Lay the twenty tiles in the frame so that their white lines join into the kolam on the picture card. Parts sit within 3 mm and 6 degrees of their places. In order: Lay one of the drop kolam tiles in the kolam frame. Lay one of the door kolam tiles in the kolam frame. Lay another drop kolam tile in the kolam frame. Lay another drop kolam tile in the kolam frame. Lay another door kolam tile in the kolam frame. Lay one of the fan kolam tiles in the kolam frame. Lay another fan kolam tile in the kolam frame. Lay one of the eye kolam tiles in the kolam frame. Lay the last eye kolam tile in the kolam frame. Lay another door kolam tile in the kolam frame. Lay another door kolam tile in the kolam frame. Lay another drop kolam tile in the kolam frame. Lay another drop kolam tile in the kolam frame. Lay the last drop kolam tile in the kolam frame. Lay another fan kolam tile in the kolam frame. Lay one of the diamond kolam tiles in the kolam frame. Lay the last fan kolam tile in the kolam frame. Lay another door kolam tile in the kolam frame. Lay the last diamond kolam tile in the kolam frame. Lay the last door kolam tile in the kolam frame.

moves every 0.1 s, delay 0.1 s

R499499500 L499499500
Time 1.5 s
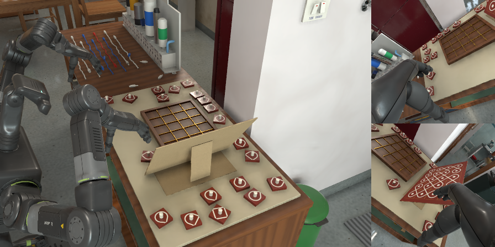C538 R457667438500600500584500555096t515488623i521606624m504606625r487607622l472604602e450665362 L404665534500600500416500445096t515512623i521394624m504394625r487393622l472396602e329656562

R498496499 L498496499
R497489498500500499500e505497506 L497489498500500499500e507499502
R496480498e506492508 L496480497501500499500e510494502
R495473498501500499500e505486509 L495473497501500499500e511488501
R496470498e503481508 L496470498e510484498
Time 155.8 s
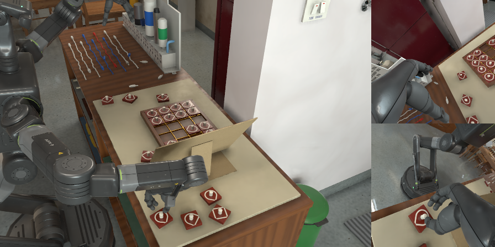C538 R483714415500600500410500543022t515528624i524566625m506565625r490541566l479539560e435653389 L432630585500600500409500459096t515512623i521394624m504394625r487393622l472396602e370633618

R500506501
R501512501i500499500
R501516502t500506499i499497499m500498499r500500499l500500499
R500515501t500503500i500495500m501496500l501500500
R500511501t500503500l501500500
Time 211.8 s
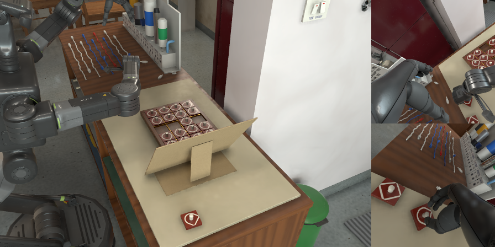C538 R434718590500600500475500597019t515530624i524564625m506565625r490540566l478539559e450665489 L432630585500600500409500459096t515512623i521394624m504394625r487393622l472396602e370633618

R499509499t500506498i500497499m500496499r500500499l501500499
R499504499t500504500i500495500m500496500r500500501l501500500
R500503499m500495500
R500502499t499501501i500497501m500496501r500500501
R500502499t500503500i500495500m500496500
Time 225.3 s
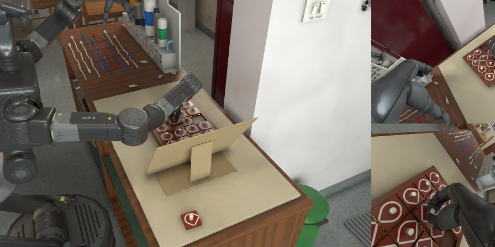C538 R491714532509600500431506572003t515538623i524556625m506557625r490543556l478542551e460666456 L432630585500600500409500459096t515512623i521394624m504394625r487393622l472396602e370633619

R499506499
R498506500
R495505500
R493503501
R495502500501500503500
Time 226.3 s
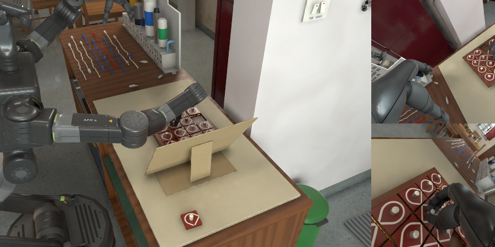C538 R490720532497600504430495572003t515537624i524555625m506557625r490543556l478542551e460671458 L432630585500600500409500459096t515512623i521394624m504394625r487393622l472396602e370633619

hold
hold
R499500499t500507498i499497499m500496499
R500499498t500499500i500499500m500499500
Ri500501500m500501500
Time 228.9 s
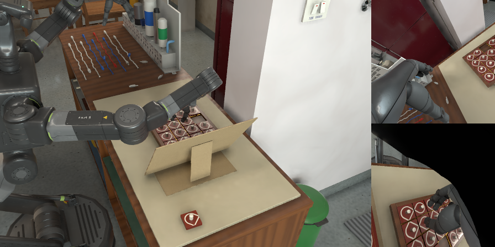C538 R495690500499599511407495537023t515528624i524566625m506566625r490540566l478539560e461657445 L432630585500600500409500459096t515512623i521394624m504394625r487393622l472396602e370633619

R507465447517500493500e490493450
R507465447516505493500e488491451
R508465448513511492500
R508467449510515492500
R509467449506518493500
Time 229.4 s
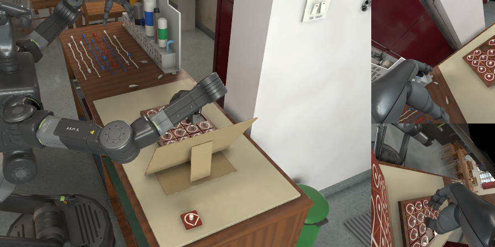C538 R500674476511592537407496537023t515528624i524566625m506566625r490540566l478539560e456653420 L432630585500600500409500459096t515512623i521394624m504394625r487393622l472396602e370633619

R510469449503519495500
R511473448499519497500
R512479447497519499500e488486483
R513489446496520500500
R513502447496520501500
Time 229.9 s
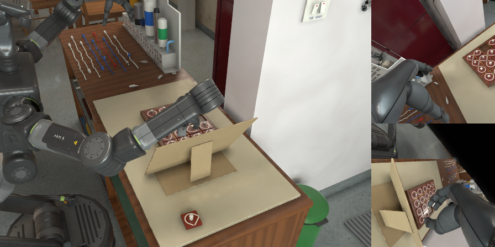C538 R507660451529589534422501563023t515528624i524566625m506566625r490540566l478539560e449649406 L432630585500600500409500459096t515512623i521394624m504394625r487393622l472396602e370633619

R510520452495520503500
R506535459495519504500
R502547467494519506500
R498551473495518507500
R495553478495518509500
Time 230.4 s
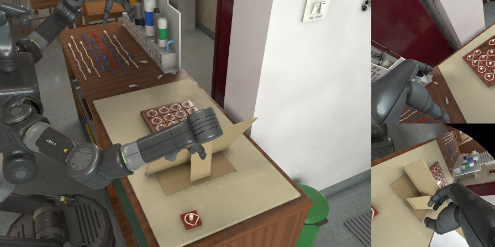C538 R512672429533593517446503584023t515528624i524566625m506566625r490540566l478539560e442653397 L432630584500600500409500459096t515512623i521394624m504394625r487393622l472396602e370633619

R494554480496517510500
R493554482496517511500e488511487
R493550483497516511500
R493544486498516512500
R493538488499515512500
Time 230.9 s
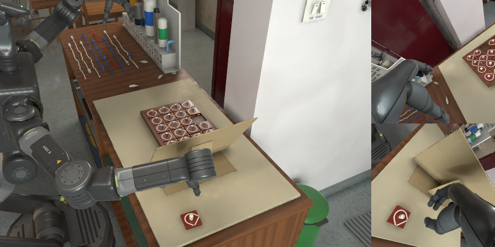C538 R509698418519598502472503596023t515528624i524566625m506566625r490540566l478539560e436660389 L432630585500600500409500459096t515512623i521394624m504394625r487393622l472396602e370633619

R495530491500512511500
R496523493500510509500
R498515497500507507500
R498509498500504504500
R499504500500502502500
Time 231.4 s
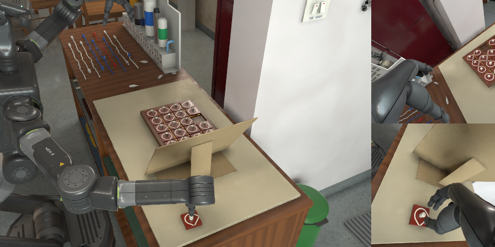C538 R507713414502600500491501600023t515528624i524566625m506566625r490540566l478539560e436663389 L432630585500600500409500459096t515512623i521394624m504394625r487393622l472396602e370633619

hold
hold
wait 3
R498497501
R498497502
hold
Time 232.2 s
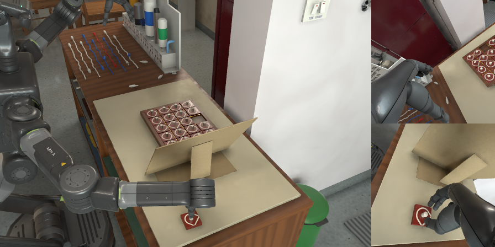C538 R507714414500600500493500600023t515528624i524566625m506566625r490540566l478539560e436664390 L432630585500600500409500459096t515512623i521394624m504394625r487393622l472396602e370633619

hold
R499499501
R499504501
R500510502t500502500i500498500m500498500
R501515502t500505499
R501516502t499502500
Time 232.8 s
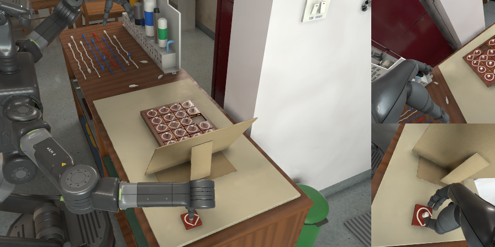C538 R507716414500600500493500600021t516529624i524565625m506565625r490540566l478539560e436664390 L432630585500600500409500459096t515512623i521394624m504394625r487393622l472396602e370633619

R500513501t500501500
R499508501t500505499i499497499m500497499r500500498l501500499
R499505500t500504500i500495500m500496500r500500501l501500500
R498503500r500500501
R499502501t500502501i500497501m500497501r500500501
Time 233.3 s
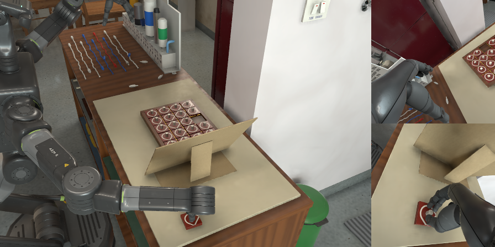C538 R507722414500600500493500600012t515534624i524561625m506561625r490540566l479539559e437667391 L432630585500600500409500459096t515512623i521394624m504394625r487393622l472396602e370633619

R499501501t500503500i500495500m500496500
Rt500504500i500495500m500495500
Rt499500500i500494500m500495500
Rt500505498i499497499m500499499
Rt501512496i498495498m500497498r500500497l500500498
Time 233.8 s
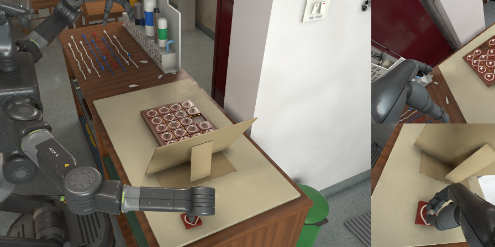C538 R507723415500600500493500600007t515534625i524556626m506556626r490540566l479539560e437667391 L432630585500600500409500459096t515512623i521394624m504394625r487393622l472396602e370633619

Rt502519493i498494496m500495496l500500497
Ri498493497m500493497r500500497
Ri498491496m500492496r500500497l501501497
R498496500500501499500i498491497r500500497
R498492501499502499500r500500497l501501498
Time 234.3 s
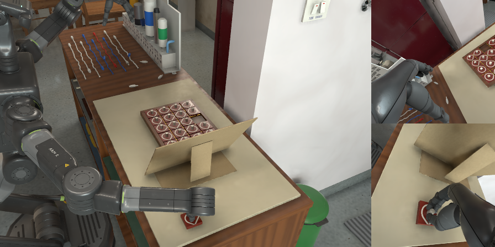C538 R507723414500600500493500600004t515537624i524556625m506557625r490540561l479540555e437667391 L432630585500600500409500459096t515512623i521394624m504394625r487393622l472396602e370633619

R498485501498504498500t502516495r500500497l500500498
R499478502496505496500
R499470501495508495500r500501497l500500498
R499464504494509494500
R502456508493510493500
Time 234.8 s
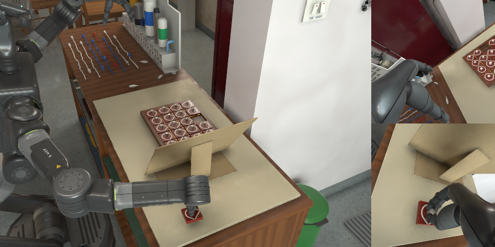C538 R507714414505600494502506600004t515537624i524556626m507557625r490540558l479540553e433664387 L432630585500600500409500459096t515512623i521394624m504394625r487393622l472396602e370633619

R506452514492509493500r499501499l500501499e495486496
R510446520492509492500
R512444523493507492500
R512441524498504491500r500501499l500501499
R511442523503502492500
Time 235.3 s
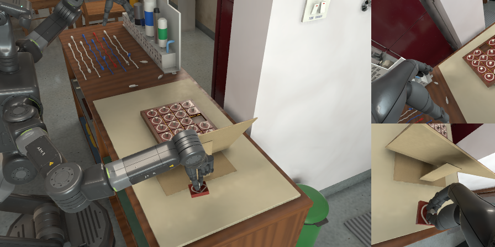C538 R512690422516597481517516597004t515537624i524556626m507557625r490542557l478541552e432658386 L432630585500600500409500459096t515512623i521394624m504394625r487393622l472396602e370633619

R511440524507505494500
R511441525508509497500
R510442527507512500500
R508444530506513500500e518477522
R506449537504514500500
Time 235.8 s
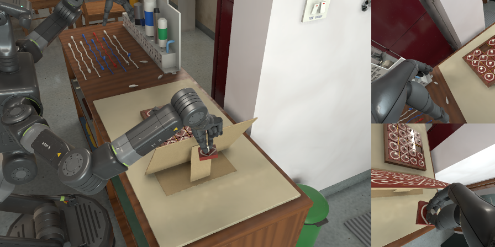C538 R518663434520597489530505595004t515537624i524556626m507557625r490542556l478542551e440652394 L432630584500600500409500459096t515512623i521394624m504394625r487393622l472396602e370633619

R503457545503515501500
R499475553502515501500
R497492559502515501500
R495510560502515501500
R495521558502514501500
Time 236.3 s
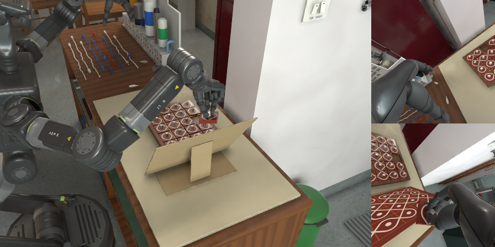C538 R519650457515598489552501585004t515537624i524556626m507557625r490542556l478542551e447644405 L432630585500600500409500459096t515512623i521394624m504394625r487393622l472396602e370633619

R494529555502514501500e509505513
R494534554502515502500
R495536553502515502500
R496537553502515502500
R496536552502515502500
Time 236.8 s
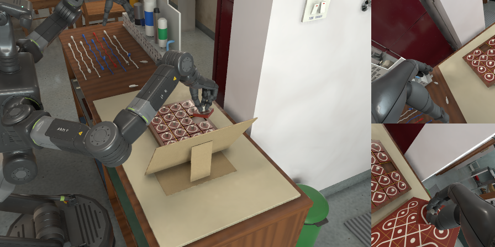C538 R516665484510599488571501570004t515537624i524556626m507557625r490542556l478542551e452646412 L432630585500600500409500459096t515512623i521394624m504394625r487393622l472396602e370633618

R497537551502515502500
R497537550501515502500e514507538
R498537551502515502500e513507542
R499535551502515502500e511507545
R499536551502515503500
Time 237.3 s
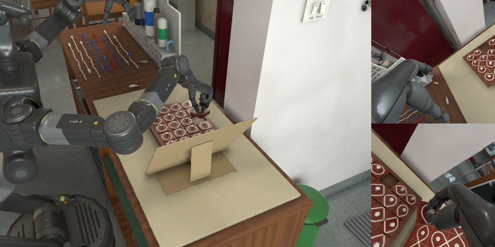C538 R515684508503599490586503551004t515537624i524556626m507557625r490542556l478542551e458650429 L432630585500600500409500459096t515512623i521394624m504394625r487393622l472396602e370633619

R500536551502515503500
R500535551503514503500
R501531549504514503500
R501528545504514503500
R501524537504514502500
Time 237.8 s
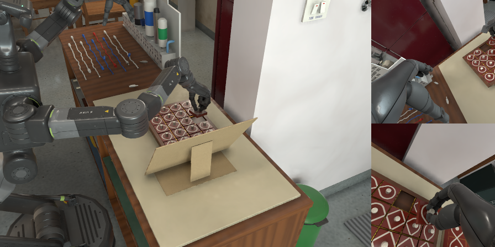C538 R515701533494600494596507529004t515537624i524556626m507557625r490542556l478542551e461657454 L432630585500600500409500459096t515512623i521394624m504394625r487393622l472396602e370633619

R501522530504513502500
R501521520504512502500
R501519512504509502500
R500514505503506501500e498505509
R500509501502504501500
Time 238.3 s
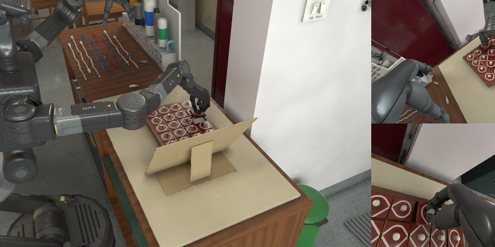C538 R516712545490599502599510510004t515537624i524556626m507557625r490542556l478542551e458662471 L432630585500600500409500459096t515512623i521394624m504394625r487393622l472396602e370633619

hold
R499500499501501500500
hold
hold
hold
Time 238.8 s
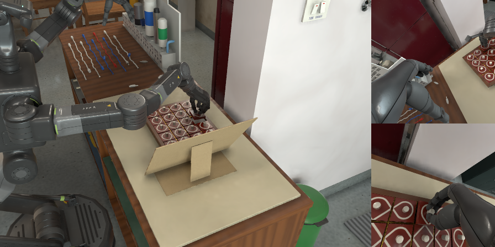C538 R516714545489599503599510508004t515537624i524556626m507557625r490542556l478542551e458663471 L432630585500600500409500459096t515512623i521394624m504394625r487393622l472396602e370633619

hold
R500499498
R500499497t503516494r500501500
hold
R499499498
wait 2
R499504500501497498500
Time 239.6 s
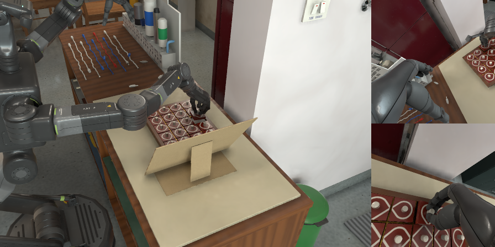C538 R516714545489599503599511508004t516538624i524556626m507557625r490543556l478542551e458663471 L432630585500600500409500459096t515512623i521394624m504394625r487393622l472396602e370633619

R499508500501495496500
R498510499
R499507499
R503505498
R506502497500500499500
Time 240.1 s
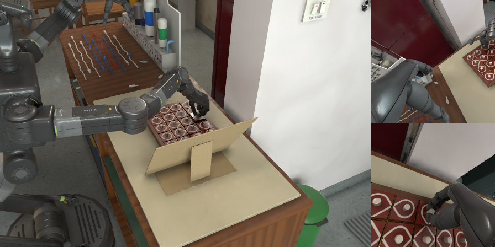C538 R516717545492600504599507512004t516538624i524556626m507557625r490543556l478542551e458665469 L432630585500600500409500459096t515512623i521394624m504394625r487393622l472396602e370633619

R504502497499500496500
R500503498498500493500
R498505499497500492500
R497506500497500492500
R497504499498500494500
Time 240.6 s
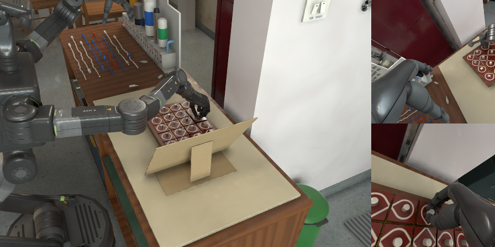C538 R517719545499600502599501512004t516537624i523555625m507556625r490543556l478542551e458666469 L432630585500600500409500459096t515512623i521394624m504394625r487393622l472396602e370633619

R498502499
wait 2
R499500499t501508498i499496499m499496499
R498500499t500499500i500499500m500499500
Ri500501500m500501500
R498500499t500498500i500501500m501502500
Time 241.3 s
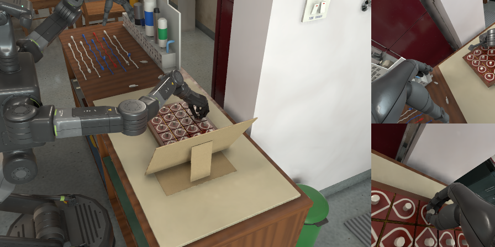C538 R516720545505600500599495512006t516536624i524556626m506557625r490543556l478542551e458666468 L432630585500600500409500459096t515512623i521394624m504394625r487393622l472396602e370633619

Rt500498500i500502500m500502500
Rt500497500i500503500m500503500
Rt500491500i500510500m500508500r500498503l500499503
R499499499t499490500i500509499m500509499r500497504
R499498499t499490500i500505499m500504500r500498506l501498506
R499495499t499492500l500499503
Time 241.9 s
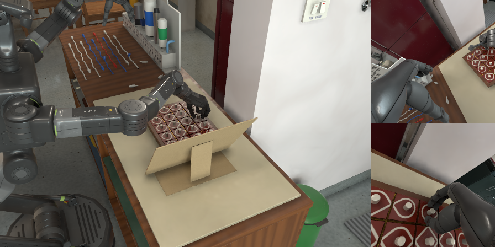C538 R516720545504600500599496512023t516529624i524566625m507567625r490540559l478541553e458667468 L432630585500600500409500459096t515512623i521394624m504394625r487393622l472396602e370633619

R499491499i500499500l500500503
R498483496t500494500i500505500m500505500r500500502l500500502
R495472490t500492500i500511500m500511500r500500502
R490463482t500488500i500516500m500516500r500500502e505480478
R485459472500500501500t500485500i500518500m500518500r500500502l501500501e505478466
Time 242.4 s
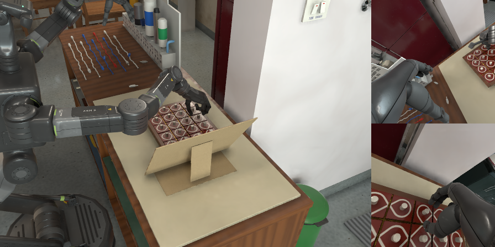C538 R515713543505600500599495512041t515518624i524574625m507574625r490540564l478540558e459664466 L432630585500600500409500459096t515512623i521394624m504394625r487393622l472396602e370633619

R481461464e504479459
R479463460e503483458
R478465459l500499501e500484457
R477466458e498485458
R477465458e495485458
